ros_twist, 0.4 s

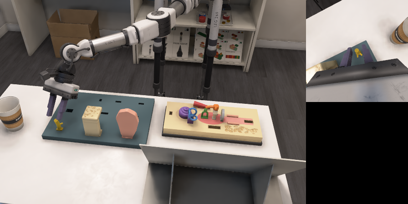R 946 -426 98, 57 -20 -80, -26 -96 6, 30. Base. Camera 1654 15 813, -75 -10 -65, -13 99 0

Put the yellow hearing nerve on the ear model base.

twist: {linear: {x: 0.000, y: 0.000, z: -0.014}, angular: {x: -0.02, y: 0.02, z: 0.00}}
gripper: {position: 0.030}
cmd_vel: {linear: {x: 0.000, y: 0.000}, angular: {z: 0.000}}
